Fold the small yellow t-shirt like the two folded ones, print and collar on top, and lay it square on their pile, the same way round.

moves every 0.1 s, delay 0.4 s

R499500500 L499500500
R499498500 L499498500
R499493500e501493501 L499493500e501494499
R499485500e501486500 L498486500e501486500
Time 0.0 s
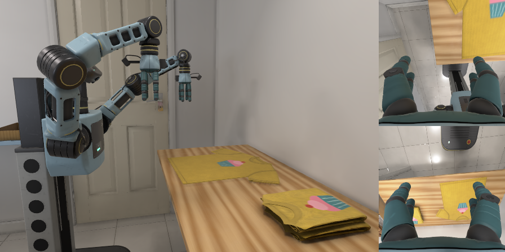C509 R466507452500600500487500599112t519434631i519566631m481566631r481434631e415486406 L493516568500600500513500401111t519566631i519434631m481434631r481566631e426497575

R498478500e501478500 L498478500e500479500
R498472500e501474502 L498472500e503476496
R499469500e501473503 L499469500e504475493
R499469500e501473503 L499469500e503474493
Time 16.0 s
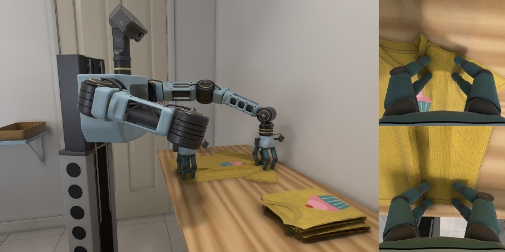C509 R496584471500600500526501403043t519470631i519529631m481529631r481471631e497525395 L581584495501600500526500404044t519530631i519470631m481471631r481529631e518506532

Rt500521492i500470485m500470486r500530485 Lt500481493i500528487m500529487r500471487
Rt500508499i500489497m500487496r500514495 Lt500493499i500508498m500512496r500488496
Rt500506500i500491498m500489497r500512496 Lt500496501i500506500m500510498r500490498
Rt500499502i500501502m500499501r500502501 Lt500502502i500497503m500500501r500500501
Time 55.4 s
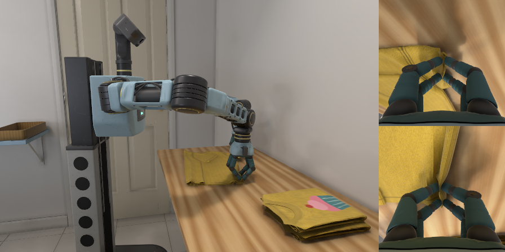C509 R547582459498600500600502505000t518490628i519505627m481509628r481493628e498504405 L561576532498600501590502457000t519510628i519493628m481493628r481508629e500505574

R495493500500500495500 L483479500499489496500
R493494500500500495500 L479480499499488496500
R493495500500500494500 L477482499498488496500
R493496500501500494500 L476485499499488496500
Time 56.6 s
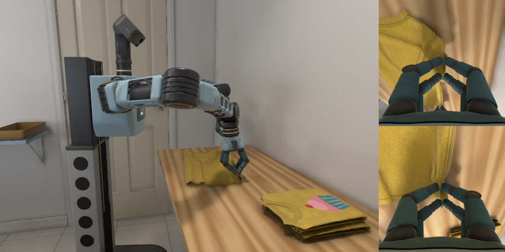C509 R541576459516599501599484505000t518490628i519506627m481509629r481493628e492500397 L542559531515599500599485498000t518510629i519494628m481493628r481508629e490492593

R491500500500500493500 L473505499501487495500
R491501500500500493500 L473507498501487495500
R491501499501500493500 L474510498501487495500
R492501499501500493500 L475511498502488495500
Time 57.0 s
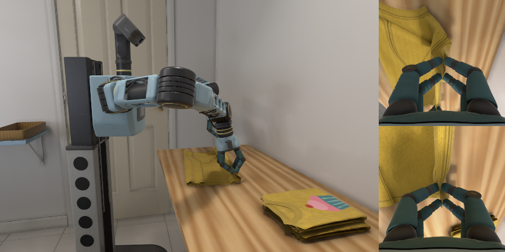C509 R539576459523597501597477505000t518490628i519506627m481509629r481493628e490500395 L533558530521598502597479512000t518510629i519494628m481493628r481508629e488489595

R492501500501500494500 L477512499502488495500i500528481
R492502500500500494500 L478512499502488495500
R493502500500500495500 L479512499502489495500
R493503500500500495500 L481513499502489496500
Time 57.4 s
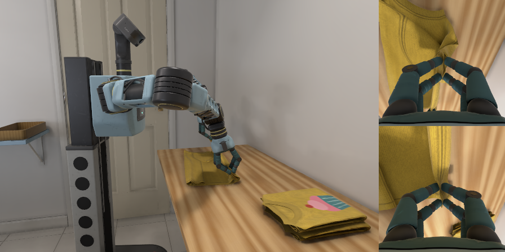C509 R536576459533595502594467505000t518490628i519506628m481509629r481493628e487501392 L523561530527596508592472528000t518510629i519494628m481493628r481508629e487488596

R494503500500500495500 L482514499502490496500
R494503500500500495500 L483515499502490496500e510502484
R494503500500500495500i500472481 L483515499503491496500
R494504500500501495500 L485516498502491496500
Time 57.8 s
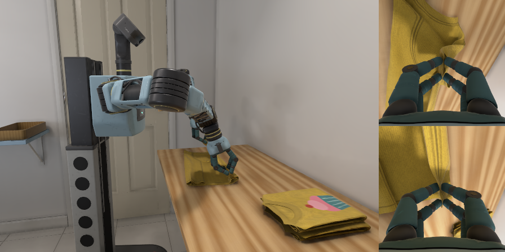C509 R534577459538592502592462505000t518490628i519506628m481509629r481493628e486501390 L517565529531594514586466538000t518510629i519494628m481493628r481508629e488488594

R494504500500500495500 L486517499502492497500
R494505500500500495500m500469479 L487517499502492497500
R494504500501500495500 L489516499502493497500
R496503500 L492511500
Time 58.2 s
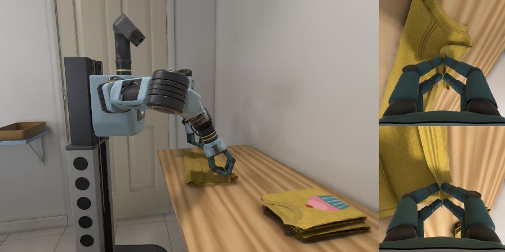C509 R532578458544590502590456505000t518490628i519506628m481509629r481493628e485503389 L511571529534592521578460548000t518510629i519494628m481493628r481508629e493489587

hold
R499500500500500499500 L498501501500499500500
hold
hold
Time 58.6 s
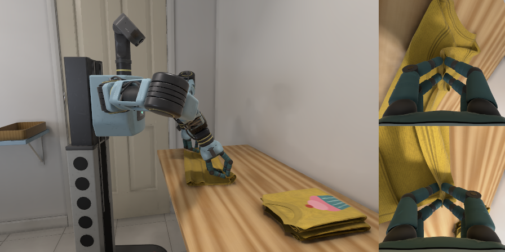C509 R531580458549587502587451504000t518490628i519506628m481509629r481493628e485504389 L507577529535590526573457553000t518510629i519494628m481493628r481508629e495492583

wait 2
R497500501 L498500500
R495500501500500499500 L497501500
R492501500500500498500 L495503500
R491501500500500497500 L495503500
R490501500 L494503499
